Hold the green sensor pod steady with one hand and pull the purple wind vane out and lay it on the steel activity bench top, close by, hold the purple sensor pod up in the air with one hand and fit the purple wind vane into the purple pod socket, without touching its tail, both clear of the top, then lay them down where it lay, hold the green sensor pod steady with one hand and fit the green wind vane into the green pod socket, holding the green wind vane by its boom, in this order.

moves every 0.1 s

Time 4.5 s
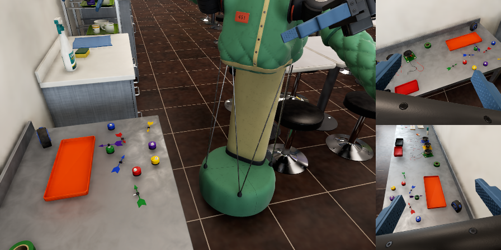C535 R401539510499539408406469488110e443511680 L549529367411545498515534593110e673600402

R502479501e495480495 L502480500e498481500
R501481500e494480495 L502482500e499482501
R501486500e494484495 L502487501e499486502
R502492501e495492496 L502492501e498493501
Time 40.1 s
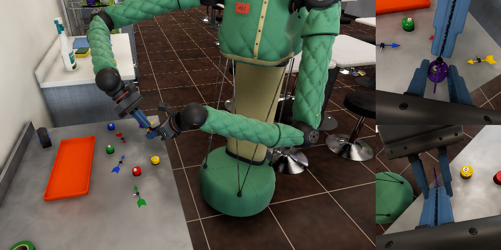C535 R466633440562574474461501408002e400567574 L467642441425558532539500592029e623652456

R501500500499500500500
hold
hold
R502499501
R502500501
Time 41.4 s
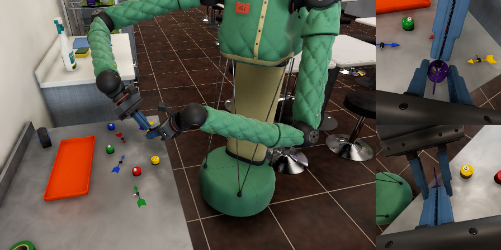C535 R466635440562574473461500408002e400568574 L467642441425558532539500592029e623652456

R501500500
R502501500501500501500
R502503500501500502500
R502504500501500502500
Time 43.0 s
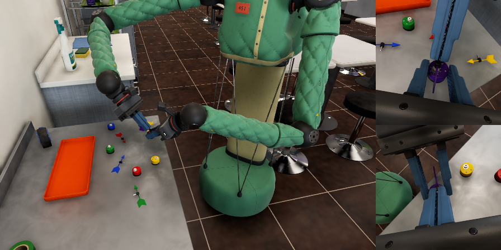C535 R466636440562574474460500408002e400568574 L467642441425558531539500592029e623651456

R503500500500500501500
hold
R503501500501500502500
R503503501501500503500
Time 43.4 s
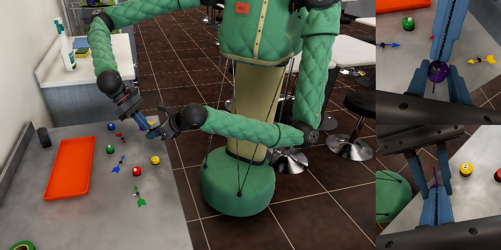C535 R466636440560576474460500408002e400568574 L467642441425558531539500592029e623652456

R503504500501500503500
R503506500
R503507501501500502500
R503507501501500503500
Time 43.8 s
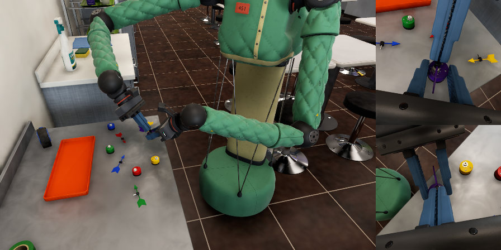C535 R466637440558577474460500408002e400568573 L467643441425559531539500592029e623651456

R503507501502500503500
R504507500502500503500
hold
R503504501501500502500
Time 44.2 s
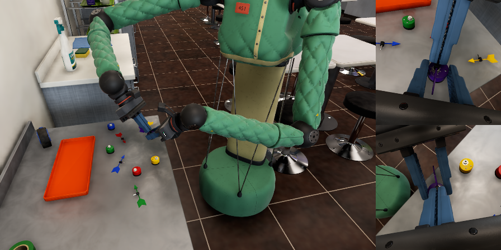C535 R466638440556579476460500409002e400567572 L467643441425558531539500592029e623652456

R503502501500500500500
R502499501499500498500
R502497501498500496500
R503496500498500496500
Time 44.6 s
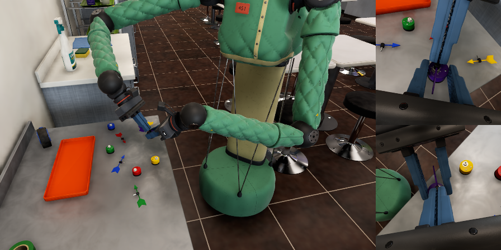C535 R466637440559576474459500409002e400568573 L467642441425558531539500592029e623651456

hold
hold
hold
R502498501
R502497501500499499500
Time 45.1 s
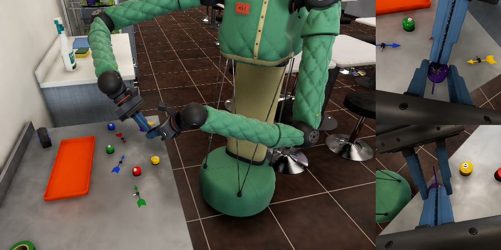C535 R466636440560576474459500409002e400568574 L467642441425558532539500592029e623651456

hold
hold
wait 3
R502498500500500500512
hold
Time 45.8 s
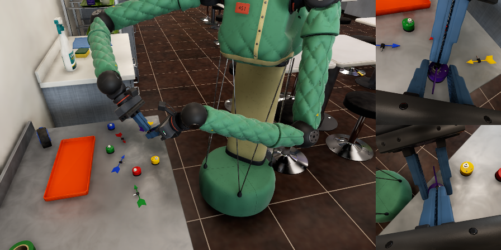C535 R466636440560576474460500408002e400568573 L467642441425558532539500592029e623652456

hold
hold
R500497501
R499495502
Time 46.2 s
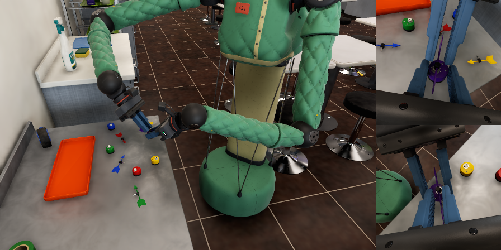C535 R466636440560575474460501408014e400568574 L467642441425558532539500592029e623652456

R496490503
R491485504
R487478506e497489506
R485471508
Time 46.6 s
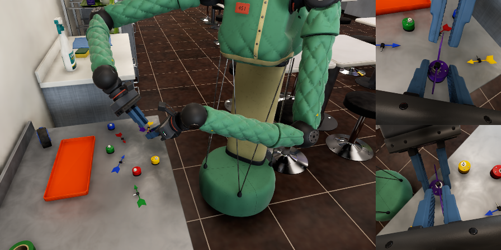C535 R462630442560575474460500408014e399565577 L467642441425558532539500592029e623651456

R487471507 L501500501500499500500
R491478505 L501503500500497500500
R497487502 L501507500500492501500
R500494501 L502512499500487501500
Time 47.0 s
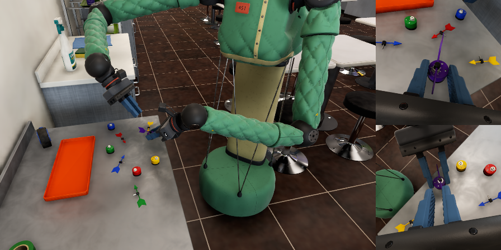C535 R458621444560575474460500408014e398561580 L467644441423558527534500594029e624653459

L501517500500485500500
L501520500500486500500
L501519500500490500500
R501499500 L501516500
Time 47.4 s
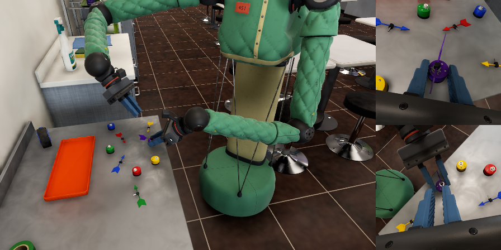C535 R458621444560575474460500408014e398560580 L467652441419557513515500599029e626658471

L501511500
L501505500
Le498499496
hold
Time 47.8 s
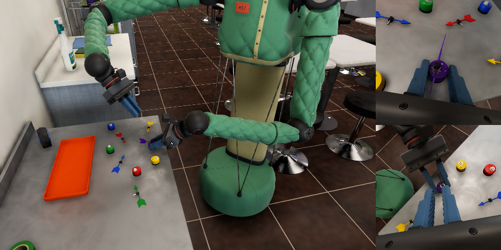C535 R458621444560575474460501408014e398561580 L466655441419557512514500599029e627658472

L502500500500500500513
hold
hold
L501499501
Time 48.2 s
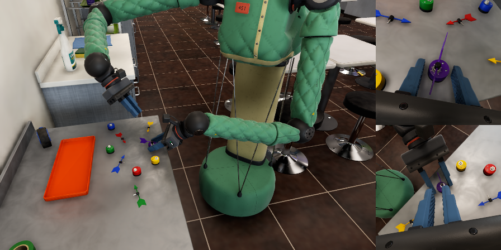C535 R458621444560575474460501408014e398561580 L467656441419557512514500599042e627658472

hold
L501498501
hold
hold
hold
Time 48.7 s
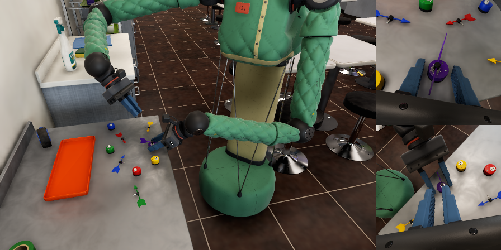C535 R458621444560575474460501408014e398561580 L467656441419557512514500599042e627658472

R502501494499502500509 L503494500
R502505486499506499500 L506488500
R503510473499510498500 L510481499
R504514463498514498500 L513474498499500500500
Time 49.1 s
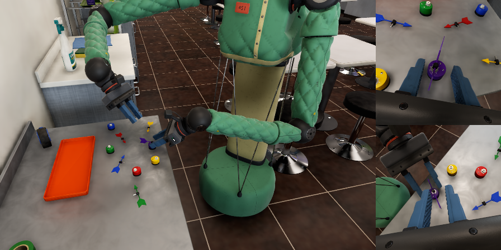C535 R458625435559574467451500413023e399563577 L469650440419557512514500599042e628658471

R504518456497517498500e506515472 L513470495495500501500e503495486
R504519454497518498500e507515469 L510470492490501502500
R504518454497518498500e508516468 L506476490486503503500
R503519454497518498500e509516468 L502481489483503503500
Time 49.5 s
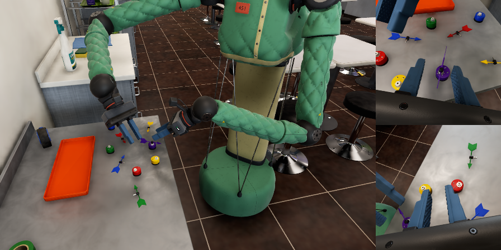C535 R459634415550570450430500429023e401569565 L473639436417556504516517597042e631656465

R503519454496518498500e511517465 L500484488481503503500
R503518455496518498500e512516466 L500484488481503503500
R503518456497518498500e513515465 L501484488482503504500
R503516460497516498500e513513466 L501483489482504504472
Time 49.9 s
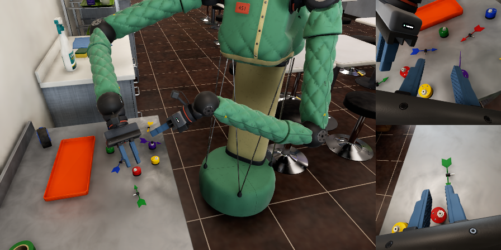C535 R460642396538566435414500449023e406574551 L472633431414551493519544588042e633653459

R502511471498512499500e511512475 L501484489482504504500
R502506481498508499500 L501483488481503504500
R501501493499504500500 L500484489482503503500
R501499499 L500483489481503503500
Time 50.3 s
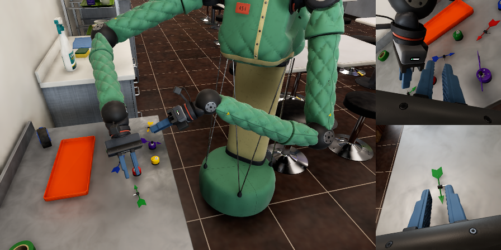C535 R460645389533564431409500458023e408578545 L472626426411544484521568571014e636650453

L501483489482503504500
R502499500 L501484490482503504500e506490484
L501484489482503504500e505489482
L501483489481503504500e505489483
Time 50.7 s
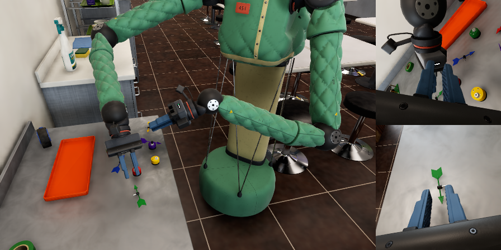C535 R460645389532564431409500458023e408578545 L472620421408533477519586548014e639646447

L501484490482503504500
L501485491484503503500
L500488493488502502500
L501492496492501502500
